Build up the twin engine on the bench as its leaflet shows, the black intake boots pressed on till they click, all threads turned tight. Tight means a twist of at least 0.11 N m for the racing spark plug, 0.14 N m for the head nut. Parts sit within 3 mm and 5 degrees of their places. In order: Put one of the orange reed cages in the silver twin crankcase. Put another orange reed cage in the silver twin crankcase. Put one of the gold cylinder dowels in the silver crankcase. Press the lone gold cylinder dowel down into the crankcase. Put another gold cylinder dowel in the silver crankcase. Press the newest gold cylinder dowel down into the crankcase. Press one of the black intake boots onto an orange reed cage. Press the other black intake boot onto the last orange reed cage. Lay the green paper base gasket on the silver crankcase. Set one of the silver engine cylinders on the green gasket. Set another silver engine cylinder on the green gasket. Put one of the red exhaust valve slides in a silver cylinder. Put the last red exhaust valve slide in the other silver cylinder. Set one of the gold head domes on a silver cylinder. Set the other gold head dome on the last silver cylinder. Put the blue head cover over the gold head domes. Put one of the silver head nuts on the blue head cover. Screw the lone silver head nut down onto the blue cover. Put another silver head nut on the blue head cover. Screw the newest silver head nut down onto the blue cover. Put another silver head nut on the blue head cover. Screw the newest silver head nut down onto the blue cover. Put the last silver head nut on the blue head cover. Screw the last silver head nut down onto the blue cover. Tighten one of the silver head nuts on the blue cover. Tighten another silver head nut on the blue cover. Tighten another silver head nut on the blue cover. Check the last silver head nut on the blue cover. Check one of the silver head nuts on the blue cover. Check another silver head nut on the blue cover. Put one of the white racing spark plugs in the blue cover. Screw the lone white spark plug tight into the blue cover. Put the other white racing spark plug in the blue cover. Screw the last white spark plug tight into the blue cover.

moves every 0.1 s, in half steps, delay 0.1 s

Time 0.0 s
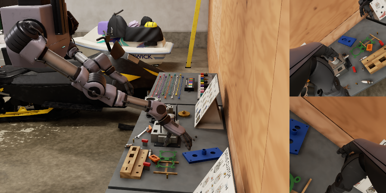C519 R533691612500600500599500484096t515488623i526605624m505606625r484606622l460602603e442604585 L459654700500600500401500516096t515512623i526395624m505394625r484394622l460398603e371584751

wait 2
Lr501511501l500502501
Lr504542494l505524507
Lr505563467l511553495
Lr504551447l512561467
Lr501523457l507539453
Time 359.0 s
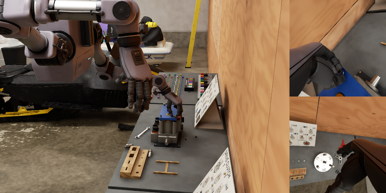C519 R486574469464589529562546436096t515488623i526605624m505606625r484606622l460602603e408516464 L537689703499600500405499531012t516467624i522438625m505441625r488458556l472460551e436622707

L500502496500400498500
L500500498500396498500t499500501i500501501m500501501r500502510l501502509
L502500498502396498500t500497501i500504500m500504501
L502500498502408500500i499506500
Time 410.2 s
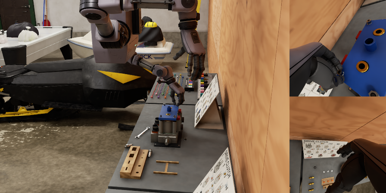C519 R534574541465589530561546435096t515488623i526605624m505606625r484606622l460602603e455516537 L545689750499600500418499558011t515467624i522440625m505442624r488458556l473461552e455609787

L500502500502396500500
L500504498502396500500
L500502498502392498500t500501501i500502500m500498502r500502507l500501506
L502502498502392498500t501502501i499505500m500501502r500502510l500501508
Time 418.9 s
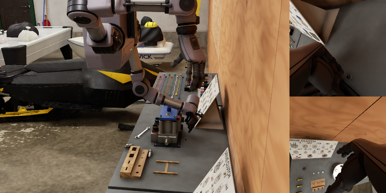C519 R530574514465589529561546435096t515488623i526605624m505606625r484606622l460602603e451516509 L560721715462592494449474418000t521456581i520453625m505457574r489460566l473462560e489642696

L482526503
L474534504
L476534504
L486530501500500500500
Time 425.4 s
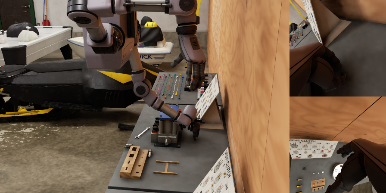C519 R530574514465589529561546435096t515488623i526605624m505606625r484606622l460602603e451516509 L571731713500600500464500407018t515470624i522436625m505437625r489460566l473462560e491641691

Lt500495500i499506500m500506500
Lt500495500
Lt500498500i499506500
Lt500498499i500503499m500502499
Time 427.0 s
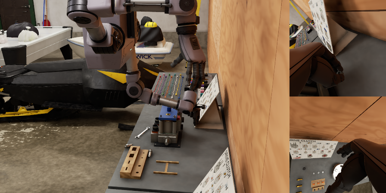C519 R530574514465589529561546435096t515488623i526605624m505606625r484606622l460602603e451516509 L571704713500600500463500407005t515465624i521445625m505444626r488459558l473462553e480643692

L500394500502502502500r500499499
L502414498
L502452500
hold
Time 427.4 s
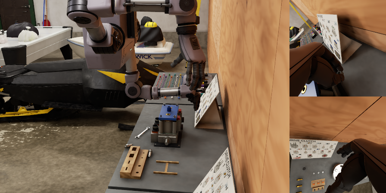C519 R530574514465589529561546435096t515488623i526605624m505606625r484606622l460602603e451516509 L571680713500600500462500408005t515464624i521445625m505444626r488458556l472461551e480643690

hold
hold
hold
hold
B497499500
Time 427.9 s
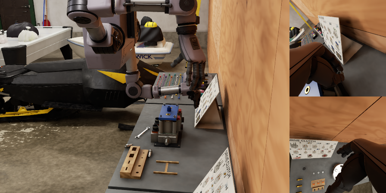C519 R530574514465589529561546435096t515488623i526605624m505606625r484606622l460602603e451516509 L571679713500600500462500408005t515464624i521445625m505444626r488458556l472461551e480643690

B489496500
L498500498 B477492501
B466488501
B456484501
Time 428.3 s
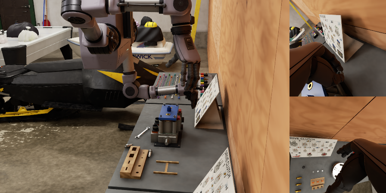C519 R523574513465589529561546435096t515488623i526605624m505606625r484606622l460602603e446516509 L564679712500600500462500408005t515464624i521445625m505444626r488458556l472461551e475643690

L496502500 B449481501
B443478501
B439477501
B438477502
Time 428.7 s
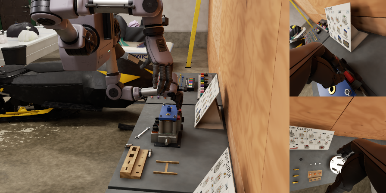C519 R500574508464589529561546435096t515488623i526605624m505606625r484606622l460602603e425516504 L540679708500600500462500407005t515464624i521445625m505444626r488458556l472461551e453643685

B439477502
B441478501
B446480501
B453483501
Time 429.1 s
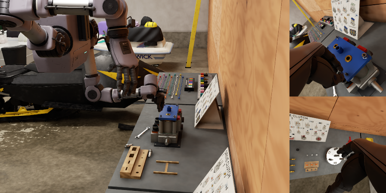C519 R473574503464589529561546436096t515488623i526605624m505606625r484606622l460602603e398516499 L513679703500600500462500407005t515464624i521445625m505444626r488458556l472461551e426643680

B462486501
B473490501
B484494500
hold
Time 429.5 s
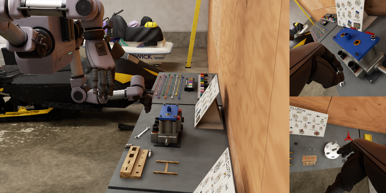C519 R458574500464589529562546436096t515488623i526605624m505606625r484606622l460602603e380516495 L496679700500600500463500407005t515464624i521445625m505444626r488458556l472461551e407643677

hold
hold
hold
hold
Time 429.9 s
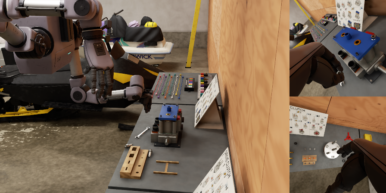C519 R458574500464589529562546436096t515488623i526605624m505606625r484606622l460602603e379516495 L497679700500600500463500407005t515464624i521445625m505444626r488458556l472461551e406643676

hold
L521504506
L545510513500502500500
L574514518500504500500
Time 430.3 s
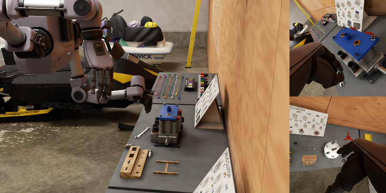C519 R458574500464589529562546436096t515488623i526605624m505606625r484606622l460602603e379516495 L499680701500600500462500407005t515464624i521445625m505444626r488458556l472461551e408643677

L584518520498504500500
L576516518498504498500
L555512516
L527508508
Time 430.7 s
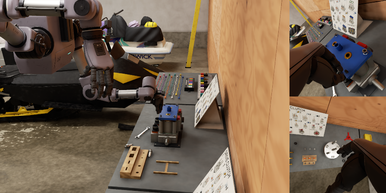C519 R458574500464589529562546436096t515488623i526605624m505606625r484606622l460602603e379516495 L515683705500600499460499408005t515464624i521445625m505444626r488458556l472461551e422640681

L510502503
hold
hold
L498506500
L498512500502502500500
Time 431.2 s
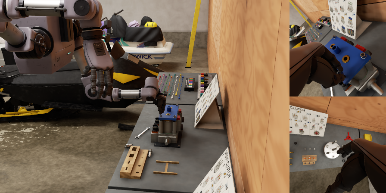C519 R458574500464589529562546436096t515488623i526605624m505606625r484606622l460602603e379516495 L517684706500600499460500408005t515464624i521445625m505444626r488458556l472461551e425640682

L498512498
L500508498
L500504502
hold
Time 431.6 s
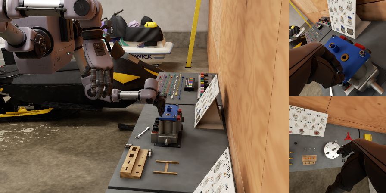C519 R458574500464589529562546436096t515488623i526605624m505606625r484606622l460602603e379516495 L517686706500600500459500409005t515464624i521445625m505444626r488458556l472461551e425640682

L498502500
L500502498
L500504498
L500504500
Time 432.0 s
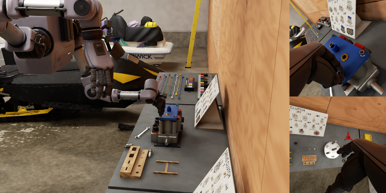C519 R458574500464589529562546436096t515488623i526605624m505606625r484606622l460602603e379516495 L517687706500600500459500409005t515464624i521445625m505444626r488458556l472461551e425640682

hold
hold
hold
L500502500
L500506500
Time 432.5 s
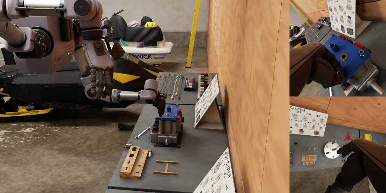C519 R458574500464589529562546436096t515488623i526605624m505606625r484606622l460602603e379516495 L517687706500600500459500409005t515464624i521445625m505444626r488458556l472461551e425640682

L498506500
L496504500500506500500
L496502502500542500500
L496504502500584502500
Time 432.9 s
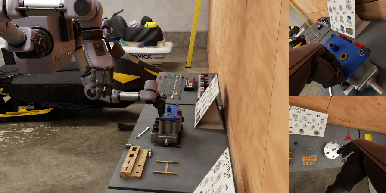C519 R458574500464589529562546436096t515488623i526605624m505606625r484606622l460602603e379516495 L517688706500600500458500409005t515464624i521444625m505444625r488458556l472461551e424640682

L496502502500606500500
L496502502500608500500
L496502502500606500500
L498502502500608500500
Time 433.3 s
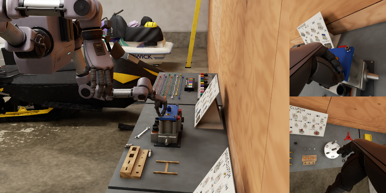C519 R458574500464589529562546436096t515488623i526605624m505606625r484606622l460602603e379516495 L517688706500600500410500456005t516464624i521444625m505445625r488458556l472461551e413641694

L498502502498610500500
L498502502498608500500
L498502502498608500500
L498502502498608500500
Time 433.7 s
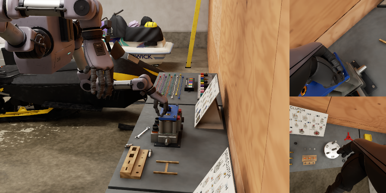C519 R458574500464589529562546436096t515488623i526605624m505606625r484606622l460602603e379516495 L517688706500600501406499533005t516464624i521444625m505444625r488458556l472461551e414636713

L498502502498610500500t499486495l500499500
L500502502498608500500
L500502502498608500500
L500500502500608500500t500490497i500506498m500506498
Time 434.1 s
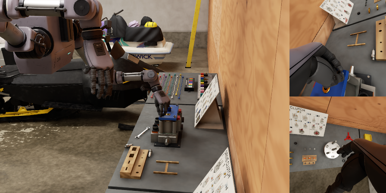C519 R458574500464589529562546436096t515488623i526605624m505606625r484606622l460602603e379516495 L517688706500600500466500594005t516464624i521444625m505444625r488458556l472460551e436627718

L500502502500608502500t500497499i500502499m500502499
L502502500500604502500t500501500i500499500m500500499
L500500498500570502500m500499500
L498500498500528502500t499501500
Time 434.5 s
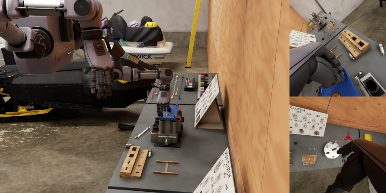C519 R458574500464589529562546436096t515488623i526605624m505606625r484606622l460602603e379516495 L517688706501600500532500595007t516464624i521442626m505443625r488458556l472460551e454619707

L498502500502466502500t499501500i500499500m500499500
L500502500502414500500t500503500i500497500m500497500
L498500500500390500500t500504500i500496500m500496500
L498498500498386500500t500502500m500496500
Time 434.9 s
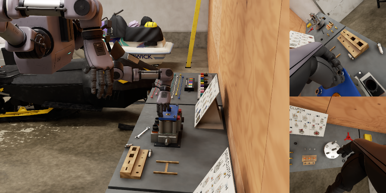C519 R458574500464589529562546436096t515488623i526605624m505606625r484606622l460602603e379516495 L517689706500600501516499599011t515467624i522440626m505441625r488458556l472460551e449622710

L500498498498384498500
L498500498498382498500r500501504l500502503
L500500498498386498500r500501505l500501504
L502500498500386496500r500501505l500501504
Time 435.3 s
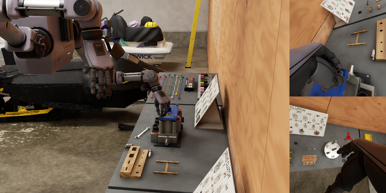C519 R458574500464589529562546436096t515488623i526605624m505606625r484606622l460602603e379516495 L516689706499600501437498578016t516469624i522437626m505438625r488458557l472460552e424630720

L502500496500386496500r500501505l500501505
L500498496500384498500r500501504
L500498498502386498500r500501503l500501503
L502498500502384498500r500500502
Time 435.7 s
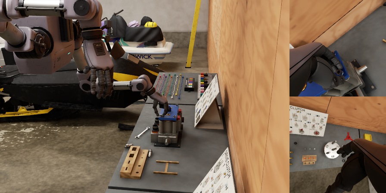C519 R458574500464589529562546436096t515488623i526605624m505606625r484606622l460602603e379516495 L516689706499600499400499507016t516469624i522437626m505438625r489460564l473462558e412638708

L502500498502384500500
L502500500502384500500r500500501
L504498498502386500500
L502498498502384500500
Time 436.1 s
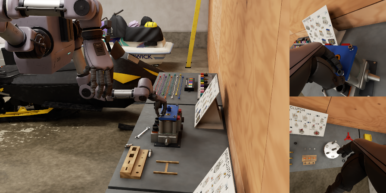C519 R458574500464589529562546436096t515488623i526605624m505606625r484606622l460602603e379516495 L516689706500600499429499430016t516469624i522437626m505438625r489460566l473462559e417641688

L502498498502386502500
L502498500502386502500
L502498500502386502500
L502498500500386502500t499498500i500504499m500502500
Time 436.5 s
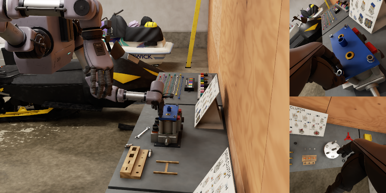C519 R458574500464589529562546436096t515488623i526605624m505606625r484606622l460602603e379516495 L517689706501600499505499400016t516469624i522437626m505438625r489460566l473462559e436636678

L500498500500384502500t499495500i499507499m500505500
L500496500500390502500m500505500
L498496500500426504500t500495500i500504500m500505500
Lt501500500i500499500m500505500
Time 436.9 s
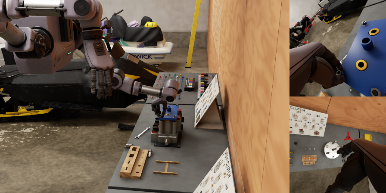C519 R458574500464589529562546436096t515488623i526605624m505606625r484606622l460602603e379516495 L517689706501600500576499435010t514467625i521442625m505441625r489460566l473462559e458622679

L498500498500534502500m500505500
L500500500500586500500m500506500
L498502498500610500500t501492498i500504499m500502498
L500500500500616500500t501486496i499507498m500503497r500500497l500500498
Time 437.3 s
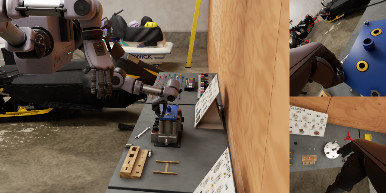C519 R458574500464589529562546436096t515488623i526605624m505606625r484606622l460602603e379516495 L517689706500600500566500424008t515467625i522441625m505446626r489460566l473462559e454624678

L500500500500614498500t501482494i499509497m500504496
L500498502502614498500t501484495m500505497r500500497l500500497
L500498502502614498500i499509497r500500497
L500498502502616498500l500500498
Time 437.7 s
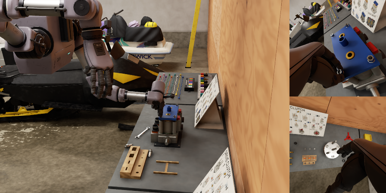C519 R458574500464589529562546436096t515488623i526605624m505606625r484606622l460602603e379516495 L517689706499600499488499401005t515464624i521442625m505448624r489460563l473462557e432637679

L502498502500616498500i499510497m500502499r500500497l500500498
L502498502500616498500
L502498500500616498500i499511496r500499497l500499498
L502498500500616498500
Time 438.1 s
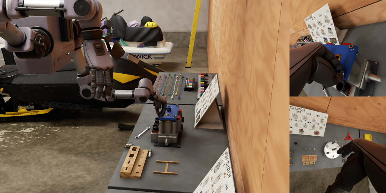C519 R458574500464589529562546436096t515488623i526605624m505606625r484606622l460602603e379516495 L516689706499600500418499443003t515463624i521441626m505449623r489460560l473462554e415641691

L502498498498614498500
L500498498498614500500m500500501r500499498l500499498
L500498498498614500500
L500498498498614500500
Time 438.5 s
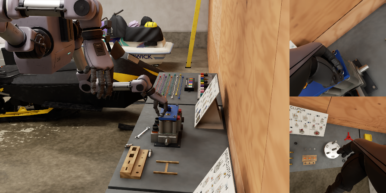C519 R458574501464589529562546436096t515488623i526605624m505606625r484606622l460602603e379516495 L517689706500600501403499524003t514463624i521441626m505449624r488459557l473461553e413637711

L500498496496614500500
L500498496496614500500
L498498496498612500500
L498500498500614500500t503490497i499509497r500499500l500499500
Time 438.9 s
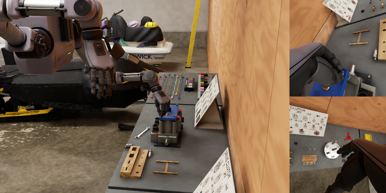C519 R458574501464589529562546436096t515488623i526605624m505606625r484606622l460602603e379516495 L517689706500600501452500588003t514463624i521441626m505449624r488458556l472461551e429629720

L498500498500614502500t501497499i500503499
L498498498500608502500t501500500i500499500m500499500r500501500l500501500
L496498496500576502500t500501500r500501500l500501500
L494500498502538502500i500499500m500498500
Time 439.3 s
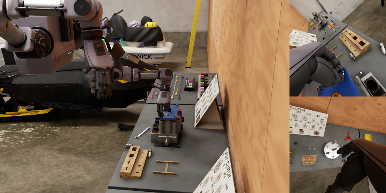C519 R458574500464589529562546436096t515488623i526605624m505606625r484606622l460602603e379516495 L518688706501600499538501592005t514465625i522440626m505449624r488458556l472461551e458617705

Lt500500499i500498500m500498500
Lt500501499i500496500m500496500
L498502502502500502500t501503499m500492500r500501503l500501502
Li500499500m500490501r500501505l500501505
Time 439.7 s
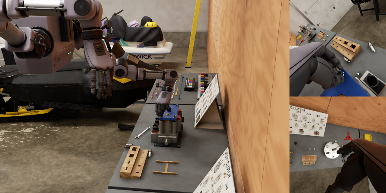C519 R458574500464589529562546436096t515488623i526605624m505606625r484606622l460602603e379516495 L517688706500600499547501588010t513467624i522438626m505445624r488458556l472461551e459616704

Lt502502500r500501505
Lt501500501m500498501r500501506l500501505
Lm500501500r500501505l500500504
Lr500500504l500500503
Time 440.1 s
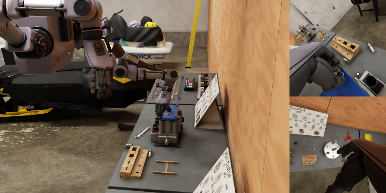C519 R458574500464589529562546436096t515488623i526605624m505606625r484606622l460602603e379516495 L517688706500600500547501588018t515470624i522437626m505436625r489460562l473462557e460616703

L502500500t500499500
hold
L502500500
hold
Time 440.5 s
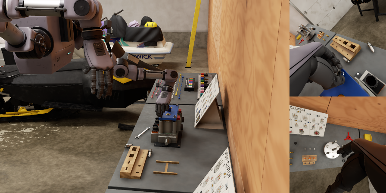C519 R458574500464589529562546436096t515488623i526605624m505606625r484606622l460602603e379516495 L517689706500600500547500588016t515469625i522437626m505438625r489460566l473462559e460615703

hold
L500502502500452500500
L500502502502406500500
L492502505500390500500
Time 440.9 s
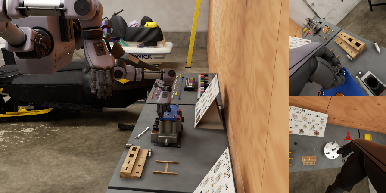C519 R458574500464589529562546436096t515488623i526605624m505606625r484606622l460602603e379516495 L518689706500600501525499597016t515469625i522437626m505438625r489460566l473462559e456618706

L498498498498386498500
L500498496498386498500
L498500496498386498500
L500500498498386496500
